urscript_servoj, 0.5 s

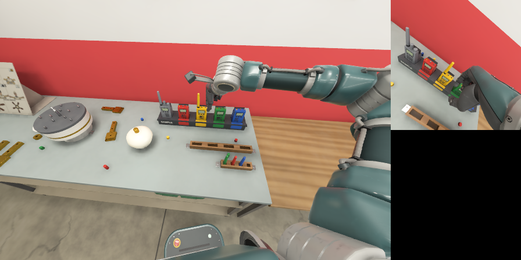R joints 109 53 -105 116 65 -70 80, 555 -140 1015, 2 9 -100, 99 -16 1, 15, tips 15 26 124, 15 69 125, 6 43 74, -10 40 66, -22 39 60. Torso joints 662. Base. Head -9 50. Camera 129 -16 1379, 63 -10 -77, -16 -99 0
servoj([1.9033, 0.9179, -1.8325, 2.0208, 1.1287, -1.2234, 1.3952])
rq_move(214)
set_thumb([0.015, 0.026, 0.124])
set_index([0.015, 0.069, 0.125])
set_middle([0.006, 0.043, 0.074])
set_ring([-0.010, 0.040, 0.066])
set_little([-0.022, 0.039, 0.060])
set_torso([0.662])
set_base([0.000, 0.000, 0.0000])
set_head([-0.1606, 0.8741])

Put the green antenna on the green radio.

servoj([1.8506, 1.1560, -1.8245, 2.0740, 1.4712, -0.8946, 0.4401])
rq_move(215)
set_ring([-0.010, 0.041, 0.066])
set_base([0.000, 0.000, 0.0004])
